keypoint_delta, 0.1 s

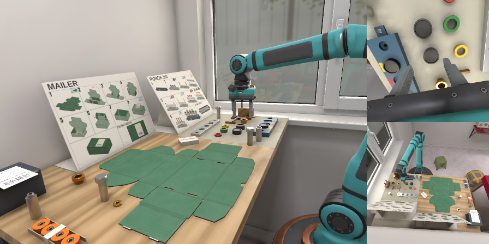R 252 261 996, 1 100 0, -87 1 50, 63. Camera 331, -2 27 96, 100 7 0

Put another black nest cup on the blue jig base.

R493509503499500501499499501
